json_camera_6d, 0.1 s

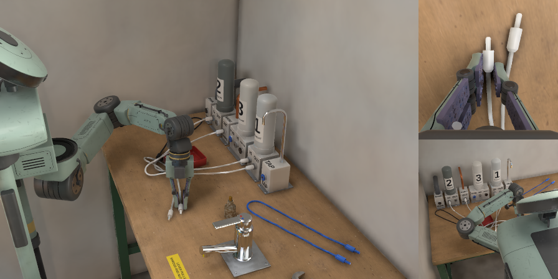R -89 194 1492, 0 94 35, -100 2 -4, 13. Base. Camera 949, 1 -86 -51
{"arm": {"position": [-0.089, 0.194, 1.492], "rotation": [0.048, 0.348, -0.936, -0.999, 0.018, -0.045], "gripper": 0.013}, "base": [0.000, 0.000, 0.000]}

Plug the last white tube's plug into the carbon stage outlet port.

{"arm": {"position": [-0.090, 0.195, 1.492], "rotation": [0.048, 0.349, -0.936, -0.999, 0.015, -0.045], "gripper": 0.000}, "base": [0.000, 0.000, 0.000]}
